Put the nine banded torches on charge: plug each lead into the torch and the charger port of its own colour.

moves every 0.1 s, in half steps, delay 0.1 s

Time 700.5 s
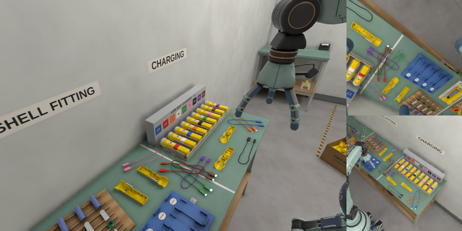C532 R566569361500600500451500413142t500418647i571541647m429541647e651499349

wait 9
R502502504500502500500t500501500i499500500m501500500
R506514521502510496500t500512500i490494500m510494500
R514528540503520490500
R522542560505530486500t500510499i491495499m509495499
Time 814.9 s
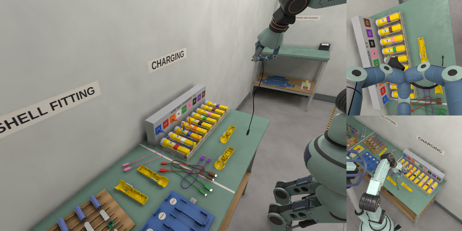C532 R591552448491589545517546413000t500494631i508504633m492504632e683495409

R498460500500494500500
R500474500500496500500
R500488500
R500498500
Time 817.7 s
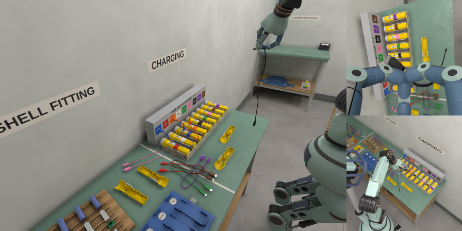C532 R591544449489588545521547414000t500494631i508504633m493504632e684496409

hold
hold
hold
hold
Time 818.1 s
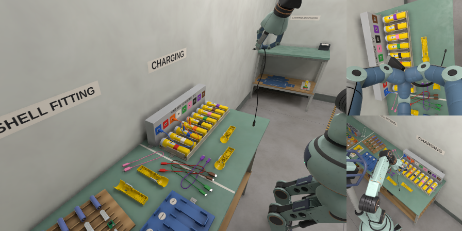C532 R591544449489588545521547414000t500494631i508504633m493504632e684496409

hold
hold
hold
hold
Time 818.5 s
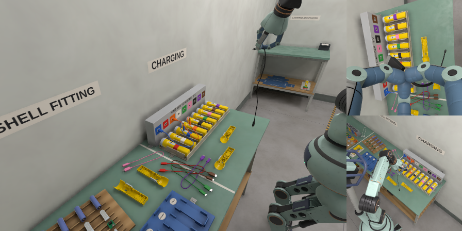C532 R591544449489588545521547414000t500494631i508504633m493504632e684496409

hold
hold
hold
hold
hold
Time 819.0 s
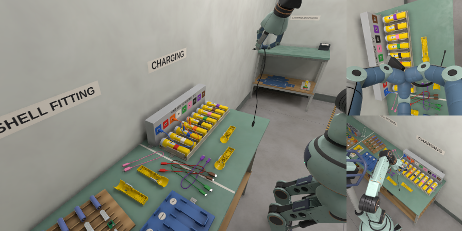C532 R591544449489588545521547414000t500494631i508504633m493504632e684496409

hold
hold
hold
hold
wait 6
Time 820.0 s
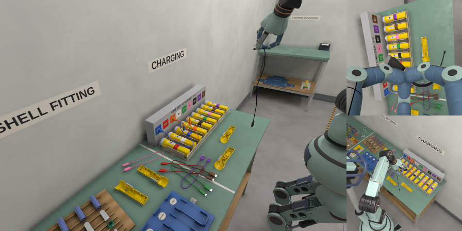C532 R591544449489588545521547414000t500494631i508504633m493504632e684496409

hold
hold
hold
hold
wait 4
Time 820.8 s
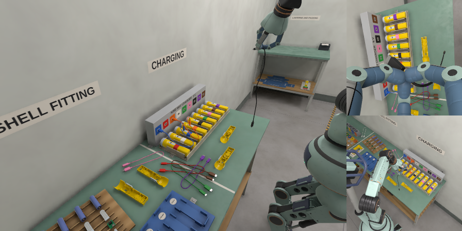C532 R591544449489588545521547414000t500494631i508504633m493504632e684496409

hold
hold
hold
hold
hold
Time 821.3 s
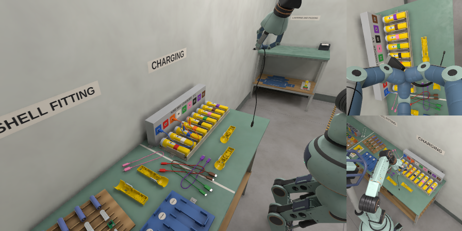C532 R591544449489588545521547414000t500494631i508504633m493504632e684496409

B500498500
Rt500505497i489494492m510494493 B500493500
Ri490495492 B500487500
B499482499
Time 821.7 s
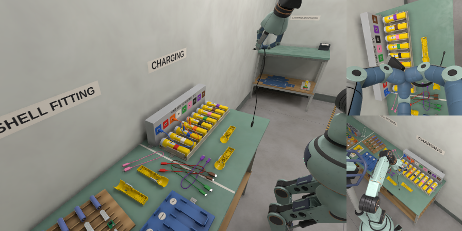C532 R592544450489588545521547414000t500494631i508504633m493504633e686496411

Ri489495492 B499478499
B499474499
B500470499
B500467499
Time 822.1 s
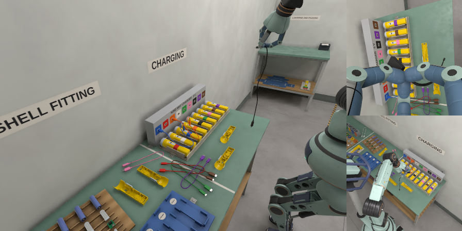C532 R598544457489588545521547414000t500494631i508504633m493504633e690496417

B499466499
B499465499
B499465499
B499465499
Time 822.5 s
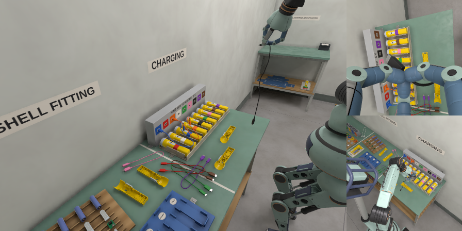C532 R607544470489588545520547414000t500494631i508504633m493504633e699495429

B499466499
B499469499
B500472500
B500476500
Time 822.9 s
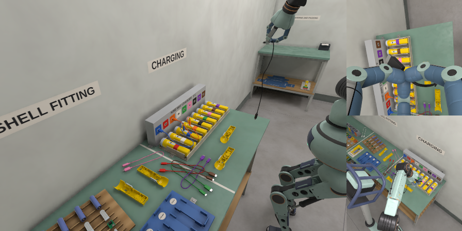C532 R616544482489589545520547414000t500494631i508504633m493504633e709496441

R498500500 B500480499
B499484499
B499490500
B500495500
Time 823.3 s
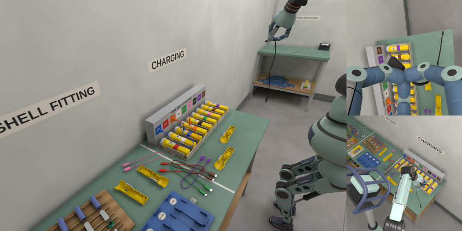C532 R622544490489589545520547414000t500494631i508504633m493504633e714495448

hold
hold
hold
hold
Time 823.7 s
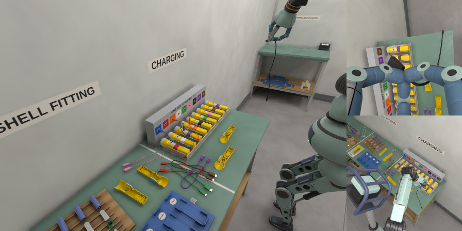C532 R622544490489588545520547414000t500494631i508504633m493504633e715495449

hold
hold
hold
hold
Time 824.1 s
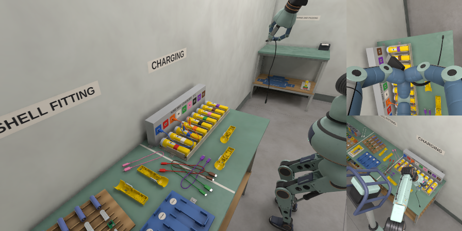C532 R622544490489588545520547414000t500494631i508504633m493504633e715496449

hold
hold
hold
hold
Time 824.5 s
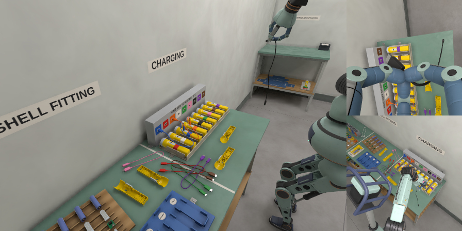C532 R622544490489588545520547414000t500494631i508504633m493504633e715496449

hold
hold
hold
hold
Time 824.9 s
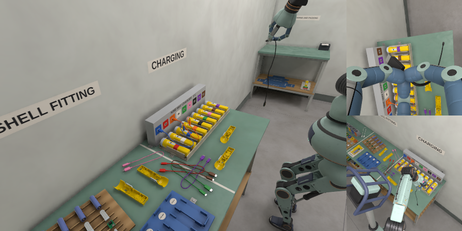C532 R622544490489588545520547414000t500494631i508504633m493504633e715496449

hold
hold
hold
hold
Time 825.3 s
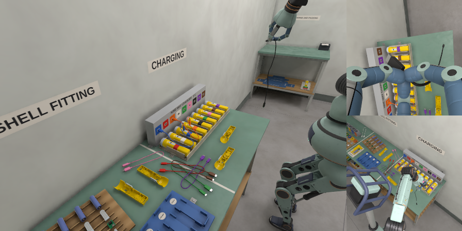C532 R622544490489588545520547414000t500494631i508504633m493504633e715496449

hold
hold
hold
hold
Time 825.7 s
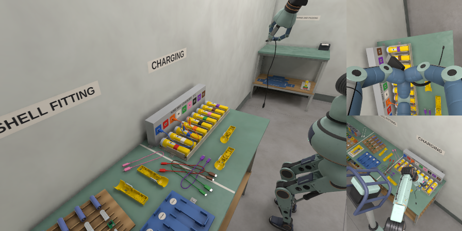C532 R622544490489588545520547414000t500494631i508504633m493504633e715496449

hold
hold
hold
hold
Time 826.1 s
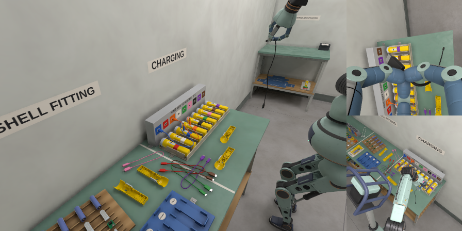C532 R622544490489588545520547414000t500494631i508504633m493504633e715496449

hold
hold
hold
hold
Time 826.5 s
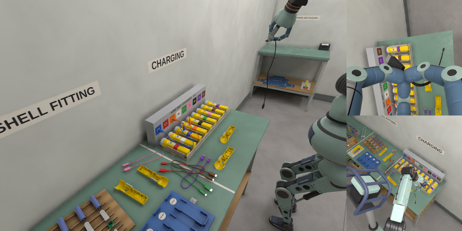C532 R622544490489588545520547414000t500494631i508504633m493504633e715496449

hold
hold
hold
hold
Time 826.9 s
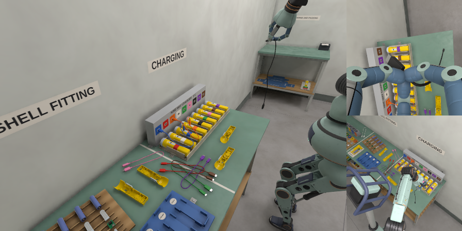C532 R622544490489588545520547414000t500494631i508504633m493504633e715496449

hold
hold
hold
hold
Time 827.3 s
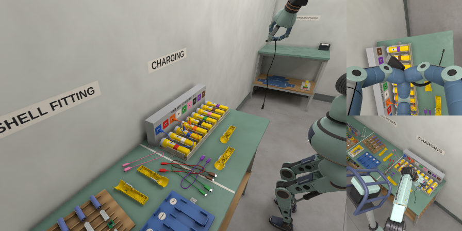C532 R622544490489588545520547414000t500494631i508504633m493504633e715496449

hold
hold
hold
hold
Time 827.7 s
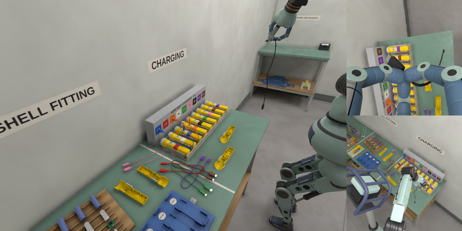C532 R622544490489588545520547414000t500494631i508504633m493504633e715496449

R500502500500496500500
R498506500500492500500
R496512502498488500500
R496516504498484500500
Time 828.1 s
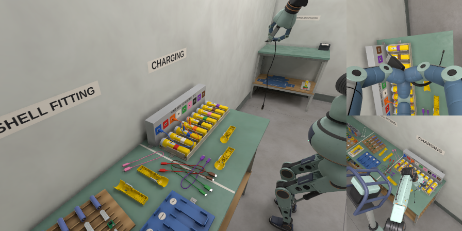C532 R622545490487589544525546415000t500494631i508504633m493504633e716496449

R496520504498478500500
R494524501498472500500
R492524503498470498500
R490532503498468498500
